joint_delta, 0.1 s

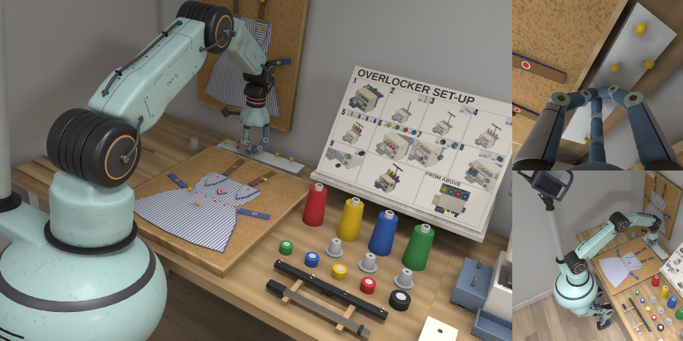R joints -3 51 66 -1 54 5, 613 35 19, 0 0 -100, 100 -3 0, 3, tips 0 -9 145, 9 4 146, -9 4 146. Torso joints 262. Base. Camera -525 -574 668, 78 40 -49, 50 -86 9

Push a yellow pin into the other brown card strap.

R500503498500500500497t500508495i485494490m516494490 B500500500
